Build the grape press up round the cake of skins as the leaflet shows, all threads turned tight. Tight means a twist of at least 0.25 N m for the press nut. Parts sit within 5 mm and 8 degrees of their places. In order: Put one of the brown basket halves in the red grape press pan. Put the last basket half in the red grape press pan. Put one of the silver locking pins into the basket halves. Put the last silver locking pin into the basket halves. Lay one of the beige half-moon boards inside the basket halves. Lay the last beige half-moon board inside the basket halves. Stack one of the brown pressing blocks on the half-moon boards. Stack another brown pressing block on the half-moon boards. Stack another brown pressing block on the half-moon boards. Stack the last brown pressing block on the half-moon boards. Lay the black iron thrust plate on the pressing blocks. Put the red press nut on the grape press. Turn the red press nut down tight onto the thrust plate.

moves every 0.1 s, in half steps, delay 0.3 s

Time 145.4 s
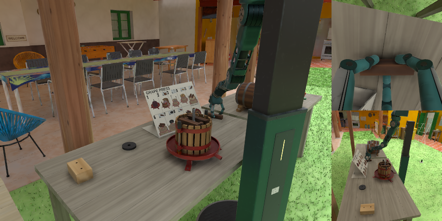C520 R589648638505600507541505409040t500473653i525514652m475515652e595561559

Ri495497500
Ri495497500
Rt500504499i496498498m504498499
Rt500506498i495497497m507496498
hold
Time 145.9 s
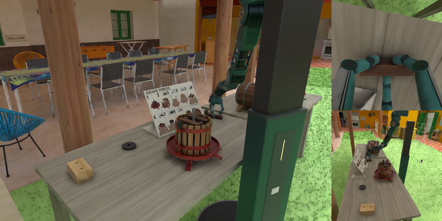C520 R589648638505600507541505409038t500473653i520512653m473516653e595561559

hold
R500482500
R500460500
R500432500
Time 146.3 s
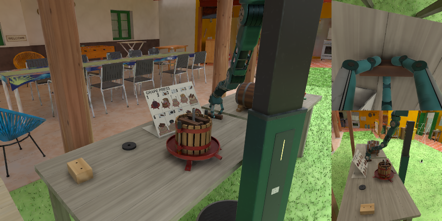C520 R589648638505600507541505409033t500477652i517510652m474515653e595561559

R500416498
R500408500
R500412500
R500432500
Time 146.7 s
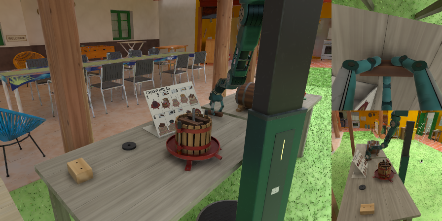C520 R589640638505600508541505409032t500477652i517510652m473515653e595563555

R500454500
R500476500
hold
hold
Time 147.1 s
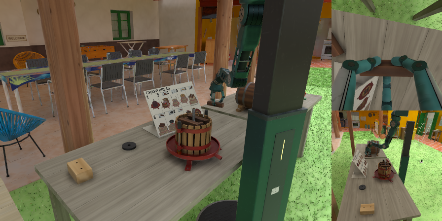C520 R589623638505600508541505409032t500477652i517510652m473515653e595564551

hold
B499500501
B492500509
B480500524
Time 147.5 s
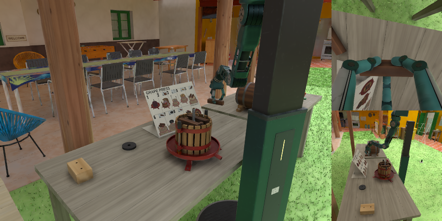C520 R589620638505600507541505409032t500477652i517510652m473515653e595564551

R500498498 B464499542
R499494492 B452498557
B442497567
B437496573
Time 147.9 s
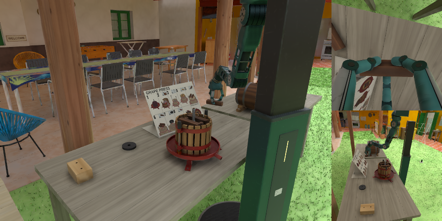C520 R586621634505600507545504411032t500477652i517510652m473515653e595564548

B437496573
R500502502 B441496568
B448497559
R499502504 B460498545
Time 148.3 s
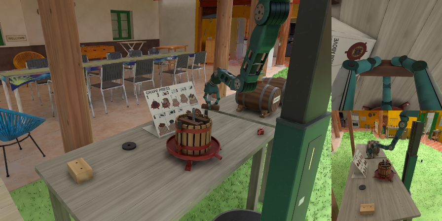C520 R572620606504600509561505421032t500477652i517510652m473515653e597564527

B474499529
R499502506
R499504508
hold
